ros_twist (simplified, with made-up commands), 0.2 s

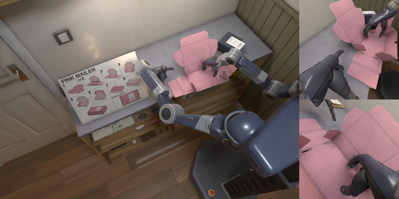R 540 -49 866, -10 -3 -99, 96 26 -10, 62, tips 14 9 124, 23 85 125, 6 86 125, -10 40 66, -21 39 60. L 579 228 885, -48 -22 -85, -66 72 19, 96, tips 17 31 114, 27 -144 96, 5 -40 64, -10 -37 59, -22 -38 55. Base. Camera -21 584 1961, 44 -17 -88, -43 -90 -4

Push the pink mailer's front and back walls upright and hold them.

right_twist: {linear: {x: 0.045, y: 0.000, z: -0.006}, angular: {x: 0.01, y: 0.06, z: 0.06}}
right_gripper: {position: 0.063}
right_thumb: {thumb_x: 0.000, thumb_y: 0.000, thumb_z: 0.000}
right_index: {index_x: 0.000, index_y: 0.000, index_z: 0.000}
right_middle: {middle_x: 0.000, middle_y: 0.000, middle_z: 0.000}
right_ring: {ring_x: 0.000, ring_y: 0.000, ring_z: 0.000}
right_little: {little_x: 0.000, little_y: 0.000, little_z: 0.000}
left_twist: {linear: {x: 0.000, y: 0.000, z: 0.000}, angular: {x: 0.00, y: 0.00, z: 0.00}}
left_gripper: {position: 0.096}
left_thumb: {thumb_x: 0.000, thumb_y: 0.000, thumb_z: 0.000}
left_index: {index_x: 0.000, index_y: 0.000, index_z: 0.000}
left_middle: {middle_x: 0.000, middle_y: 0.000, middle_z: 0.000}
left_ring: {ring_x: 0.000, ring_y: 0.000, ring_z: 0.000}
left_little: {little_x: 0.000, little_y: 0.000, little_z: 0.000}
cmd_vel: {linear: {x: 0.000, y: 0.000}, angular: {z: 0.00}}
